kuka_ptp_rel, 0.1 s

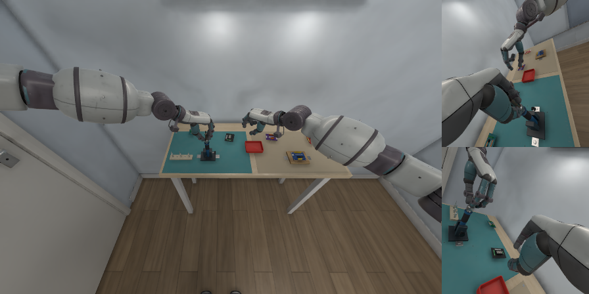R joints 72 53 -61 102 70 -31 -4, 774 -146 928, 27 27 -93, 65 66 38, 16, tips 21 32 153, 23 83 154, 9 54 93. L joints 125 45 -125 106 97 -18 -6, 702 75 941, 6 -12 -99, -50 86 -13, 9, tips 22 -44 153, 33 -72 155, 9 -74 155. Torso joints 483. Base. Head 0 49. Camera 192 0 1445, 66 0 -75, 0 -100 0

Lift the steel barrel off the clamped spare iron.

R: GRIP(16.1)
L: GRIP(0.0)
L: SET_thumb({thumb_x 0.0, thumb_y -1.6, thumb_z 0.4})
L: SET_index({index_x 0.1, index_y 1.9, index_z 0.6})
L: SET_middle({middle_x 0.0, middle_y 2.4, middle_z 0.6})
